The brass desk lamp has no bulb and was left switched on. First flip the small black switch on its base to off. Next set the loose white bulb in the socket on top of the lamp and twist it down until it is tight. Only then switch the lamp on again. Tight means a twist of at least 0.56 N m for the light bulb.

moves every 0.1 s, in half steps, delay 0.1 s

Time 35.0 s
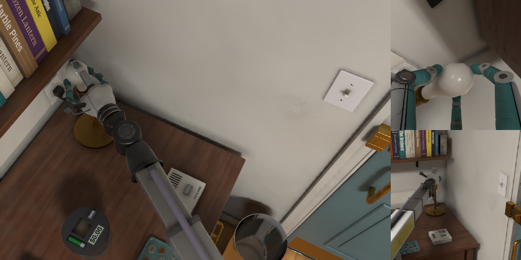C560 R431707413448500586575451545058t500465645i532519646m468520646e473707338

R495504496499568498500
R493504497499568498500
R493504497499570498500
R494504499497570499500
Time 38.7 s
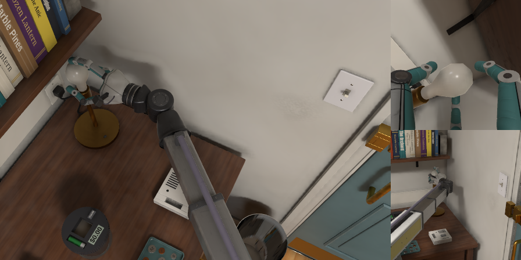C560 R432706413407499536532450580073t500456647i539522647m461522646e498707368

R501498502500496500500t500501500i498499499m501499500
Rt500507498i489494497m511494498
Rt500519493i476486490m526485490
Rt500531488i464479481m539478480
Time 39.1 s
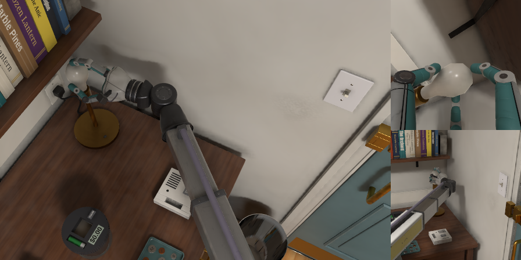C560 R432706413405499533529450582061t500462646i532518646m465520647e499707370

Rt500531488i464479480m539478479
R502500499500504500500t500530488
R501500497500508500500i465480480
R501500497500518500500
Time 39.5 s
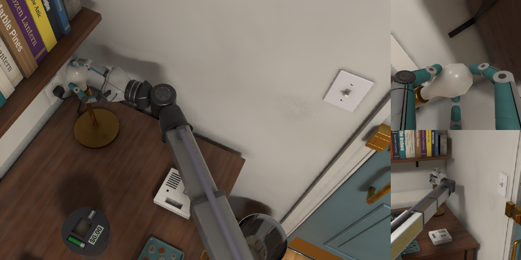C560 R432706413406499535531450581058t500463646i531518646m466519646e498707368

R499500496500530500500
R497502495499544498500
R494504495499554498500
R494504495499562498500
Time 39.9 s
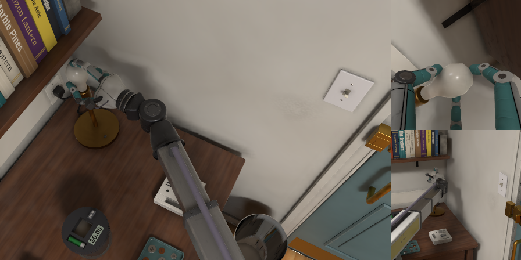C560 R432706413421499561554450568058t500464645i531518645m467520646e491707353

R492504496499566498500
R492504496499568498500
R492502498499568498500t500528489i463479480m537476479
R492502498501568497500
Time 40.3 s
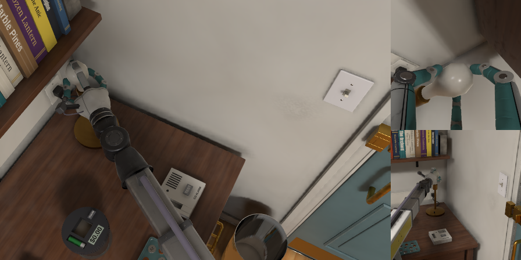C560 R431707413460500591580451535058t500464645i532518645m467520646e470707336

R492502498499568498500
R491504501499568498500
R491504501497568499500
R491504501497568499500
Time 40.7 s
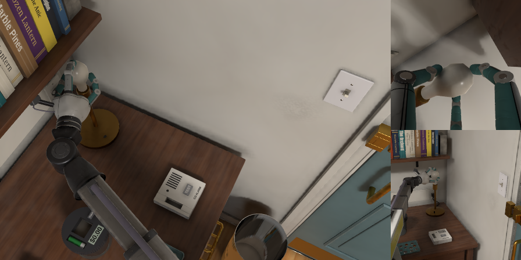C560 R431707413508500600586450493058t500464645i531518646m467520646e442707334

R491504504497566499500
R492504503497560499500
R494504502498552501500
R494504502498538501500
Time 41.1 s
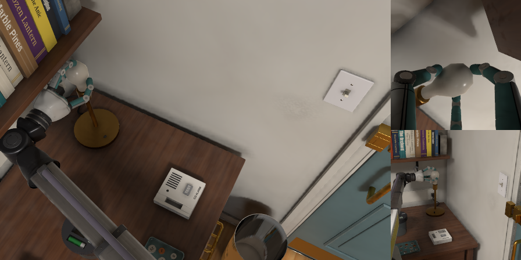C560 R430707413546500589577450460058t500464645i532518646m467520646e422707340

R497504502497524499500
R498504501497514499500t500515496i480489493m520486493
R500504500t500499500i500500501m501500500
Rm500501500
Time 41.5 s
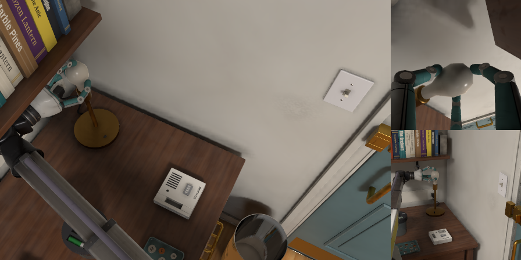C560 R430707413560500580570450448060t500463646i533519646m467520647e411707347

Ri500500499m499500500
R501502502498496501500t500500499i499500499m499500500
R501502502498490501500i499500499
R503500501500478500500t500495500i502502500m496502500
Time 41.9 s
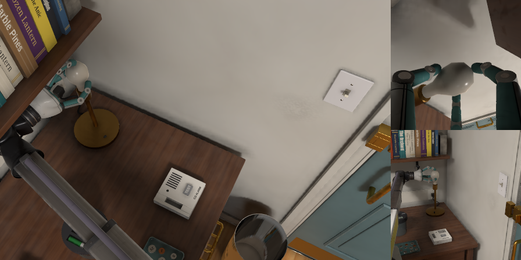C560 R430707413557500582571450451064t500461645i536520646m466521647e413707346

R504500499500464500500t500492501i506504500m493503500
R508500497500448500500i507504500
R511498498500436500500i505502501
R511498498500428500500t500498501i501501501
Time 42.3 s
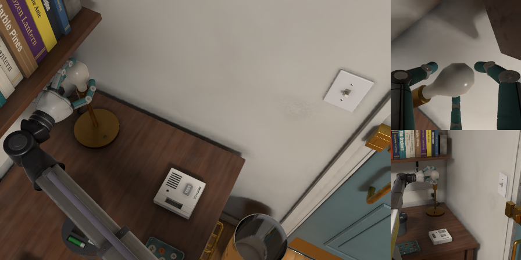C560 R431707413525500597584450479078t500454646i541524646m459524647e433707336

R511498498500424500500
R511498498500424500500t500499500i499500500
R510498500500424500500
R509498503500424500500
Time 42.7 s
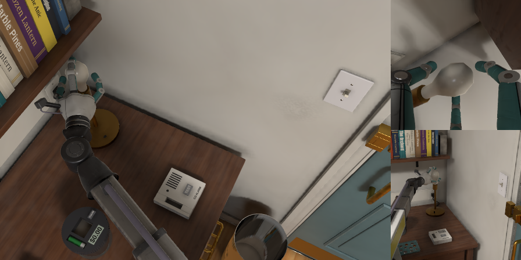C560 R431707413477500597584450520079t500453647i541524647m459524647e457707333

R509500506500424500500
R509500506500424500500
R507498507501426502500
R507496507501430502500
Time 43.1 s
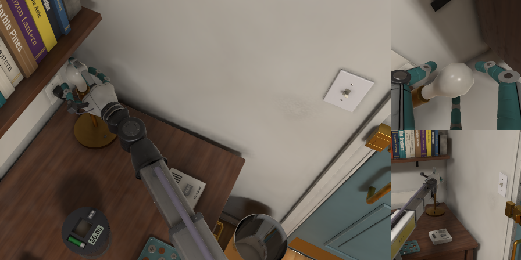C560 R431707412424500565557450566079t500452646i541524647m459524647e489707350

R508496509501440502500
R506498508501454502500t500503500i497498500m503498500
R501498504500470500500t500507500i494496500m506496500
R501500502500484500500t500510500i491495500m509495500
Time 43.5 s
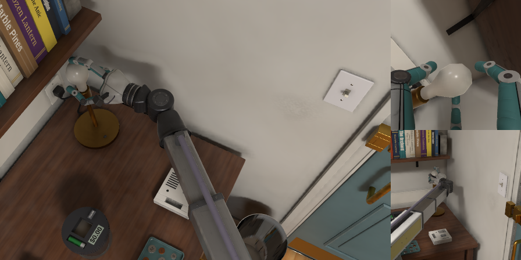C560 R432706413407499536532450581073t500455646i539523647m461522647e498707368

Rt500511500i490494500m510494500
Rt500503500i495497499m505497499
Rt500511496i485491494m518490494
Rt500524491i472483486m532481485
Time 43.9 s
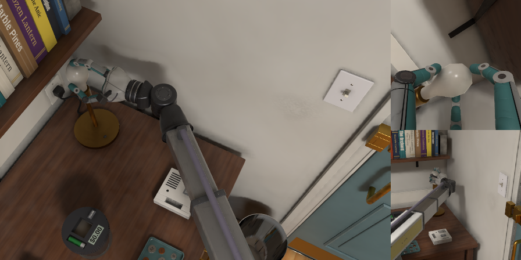C560 R432706413406499533529450582060t500462646i531518646m465520647e499707369

R500498500500502500500t500530487i465480480m539477478
R502498499502508499500t500529488
R501500497502518499500m538477479
R499500496500530500500i467481482
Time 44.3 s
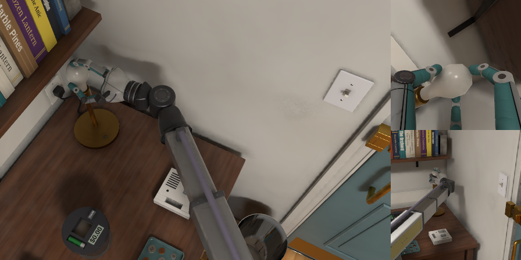C560 R432706413408499539534450579058t500463645i530518645m466520646e497707366

R497502495499544498500
R496504493499556498500
R494504495501562497500
R492504496501566497500
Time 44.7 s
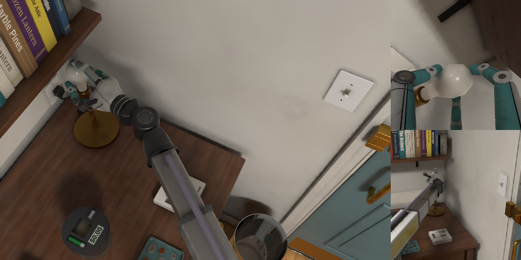C560 R431707413429500571561450561058t500464645i530518645m466521646e486707348

R493504497499568498500
R493502497500568500500
R492502498500568500500
R492502498499568498500
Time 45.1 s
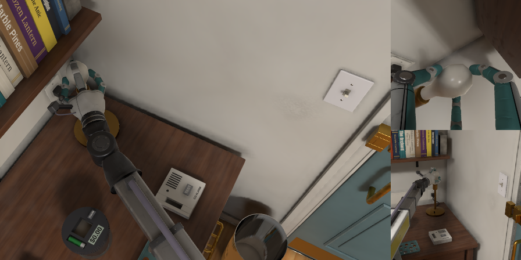C560 R431707413472499596584451524058t500464645i530518645m467520646e463707334

R492504498499568498500
R491504501499568498500
R491504501497568499500
R492504503497566499500
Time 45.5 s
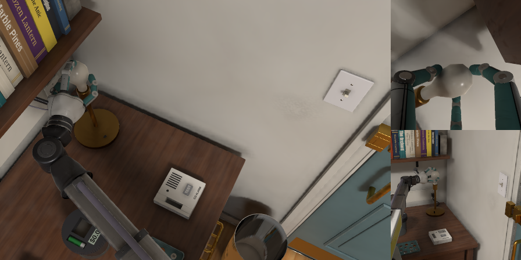C560 R430707413521500598585450482058t500464645i531518645m467520646e435707336

R492504503497560499500
R494504502497550499500
R496504501498538501500
R497504499498526501500t500527489m537475479
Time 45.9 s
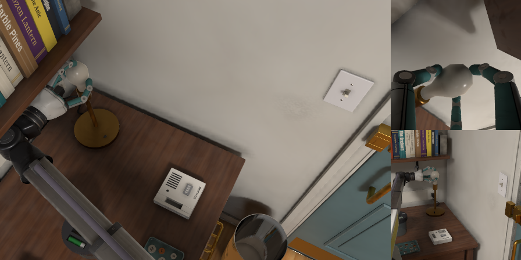C560 R430707413555500584573450452058t500464645i531518645m467520646e415707345

R497504499497514499500t500514496i481490494m520486493
Rt500501500i499500500m500500501
Rt500499500i500501500m500501500
R500504500m500501500
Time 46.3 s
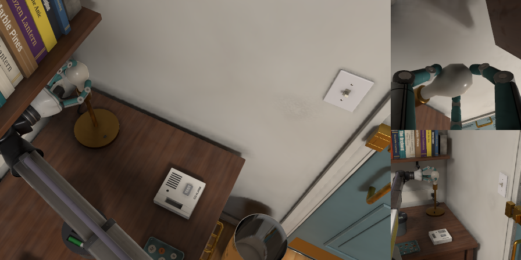C560 R430707413560500580569450448061t500462646i532519646m466521647e411707347

R500502500498496501500i499500499m500500499
R500502500500490500500t500500499i499500500m499500500
R504500499500478500500t500496500i502501500m495502500
R506500498500464500500t500491501i507504500m493503500
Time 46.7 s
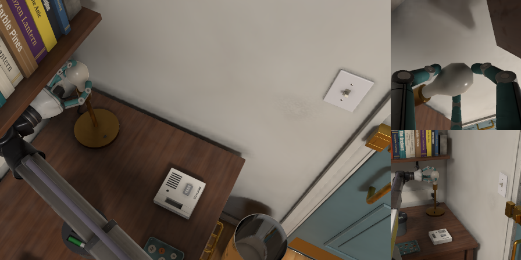C560 R430707413553500585574450454065t500461645i535521646m464522647e415707344

R509498499500448500500i508504500m494502500
R509498499500436500500m497501500
R511498498500428500500i502501501m499500500
R511498498500424500500
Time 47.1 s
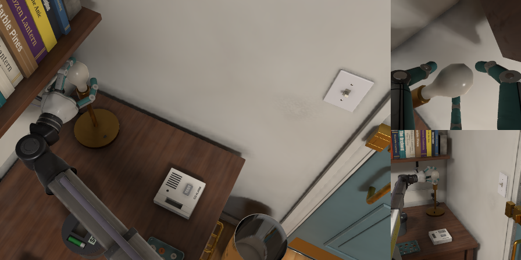C560 R431707413511500599586450490079t500453646i542524646m459524647e441707334

R510498500500424500500
R510498500500424500500
R509500503500424500500
R509500503500424500500
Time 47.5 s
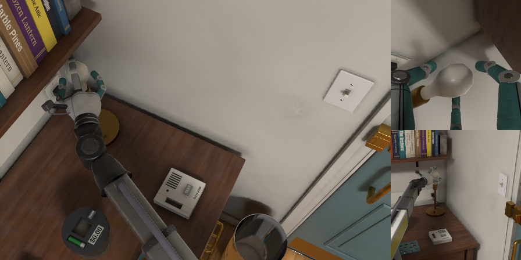C560 R431707413463500593581450532079t500453646i541524647m459524647e464707335

R509500506500424500500
R508498509501426502500
R508496509501430502500
R507496507501440502500
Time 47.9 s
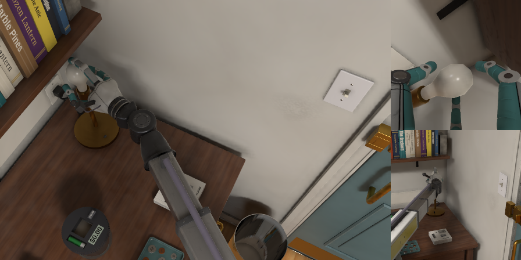C560 R432707412417499555548450572079t500453646i541524647m459524647e493707356

R504498507501454502500t500503501i497498500m503498500
R502498506500470500500t500507501i494496500m506496500
R502500503500484500500t500510500i491495500m509495500
Rt500511500i490494500m510494500
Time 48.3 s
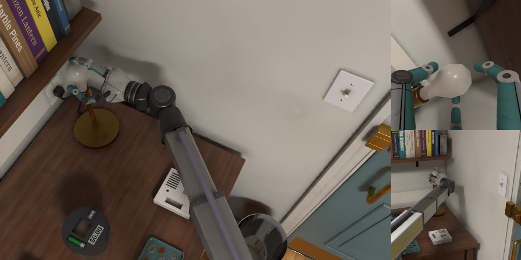C560 R432706413406499534530450581067t500459647i536521647m464521647e499707369

R500500500500498500500t500504499i495497499m505497499
Rt500514495i482490493m520488493
Rt500526489i470483484m534480483
R500498500500504500500t500531487i466480481m539477479
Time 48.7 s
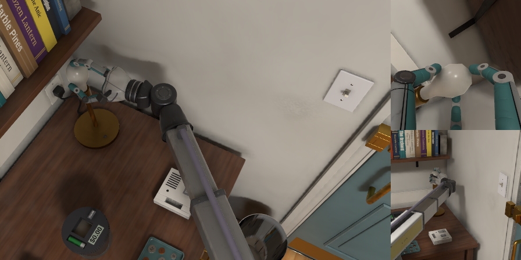C560 R432706413406499533529450582059t500462646i530517646m466521646e499707370

R502498499500508500500m538476479
R501500497500518500500i468481482
R499500496502530499500m538475479
R497502495501542497500i468482482
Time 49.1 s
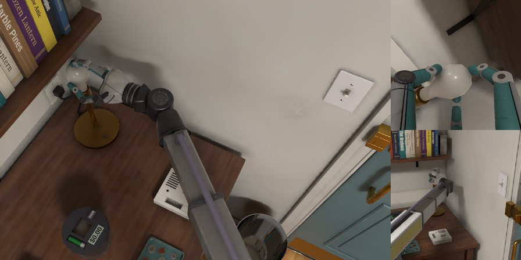C560 R432706413411499545539450577057t500464646i529517645m467521646e496707362

R496504493499554498500
R494504495499564498500
R494504495501568497500
R495504496501568497500i467481482m537473479
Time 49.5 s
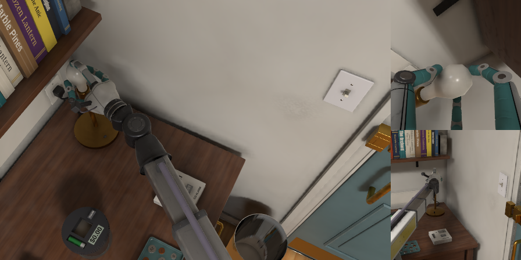C560 R431707413438500579568450553057t500464645i529518645m467522646e481707343

R493502497500568500500
R492502498500568500500
R492504498499568498500
R492504498499568498500
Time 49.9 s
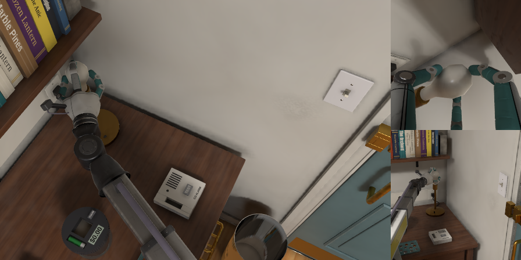C560 R431707413483500599586450514057t500464645i529517645m467522646e457707334

R491504501499568498500
R491504501497568499500m536472478
R491504501497568499500
R491504501497560499500
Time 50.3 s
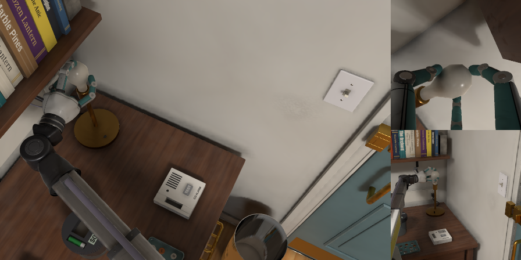C560 R430707413526500596584450477057t500464645i529517645m467521646e435707336

R493504500497550499500
R496504501498538501500
R496504501498526501500
R497504499497514499500t500515496i482490494m520485493
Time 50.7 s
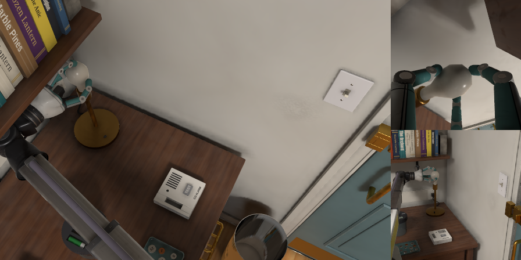C560 R430707414558500582571451450057t500464645i529517645m467521646e413707347

R499504498497506499500t500499500i499500500m501500500
Ri501500500m499500500
hold
R501502497498492501500t500500499i499500500
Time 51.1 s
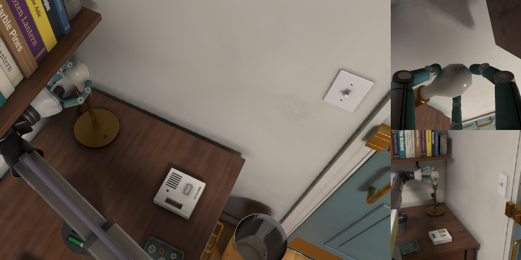C560 R430707413560500580570450448062t500461646i532518646m465522647e411707347

R504500495500478500500i499500500m499500500
R508496494502462499500t500496500i502502500m496502500
R509492496503444498500t500491501i508505500m493503500
R509492496503434498500t500490501m494502500
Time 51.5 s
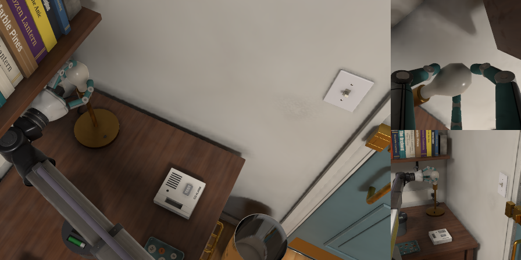C560 R431706413536499593581450468069t500457646i535521646m462524646e426707338

R509492496504430499500t500495501m497500500
R508492497503436501500
R506494498503450501500t500501500
R503496501502468499500t500501500
